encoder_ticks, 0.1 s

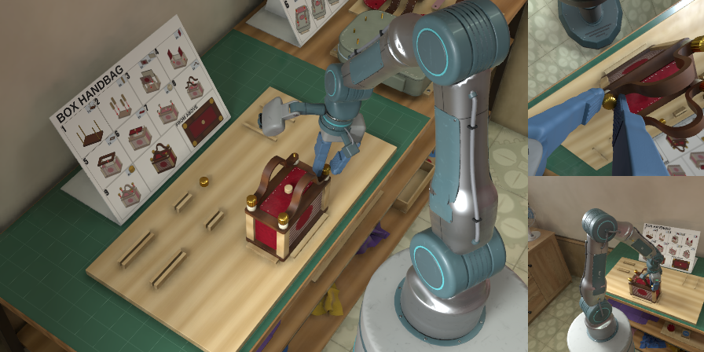R joints 17 10 134 16 33 9, 406 -75 165, 10 12 -99, 62 77 16, 21. Torso joints 176. Camera -260 774 1404, 45 -46 -76, -71 -70 0
2239,2167,3571,2228,2422,2149,21,176

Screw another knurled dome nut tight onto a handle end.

2224,2151,3597,2191,2360,2525,0,176
